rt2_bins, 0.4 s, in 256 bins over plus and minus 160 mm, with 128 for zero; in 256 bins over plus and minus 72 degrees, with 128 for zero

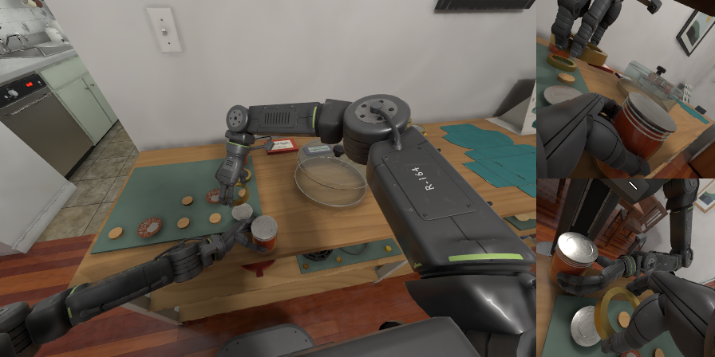R 485 11 876, 2 0 -100, -81 59 -1, 68, tips 13 1 105, 21 81 106, 5 81 105, -9 35 47, -18 35 43. L 372 -49 808, -25 -92 -29, -96 27 -1, 64, tips 13 0 105, 17 -76 106, 3 -77 106, -11 -76 102, -23 -75 91. Base. Head -11 45. Camera 133 -15 1277, 69 -14 -71, -19 -98 0

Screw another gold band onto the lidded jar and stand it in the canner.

0 57 90 136 129 130 202 87 128 128 128 128 128 128 128 128 128 128 128 128 128 128 128 129 129 128 128 128 110 100 128 128 128 128 128 128 128 128 128 128 128 128 128 128 128 128 128 128 128 128
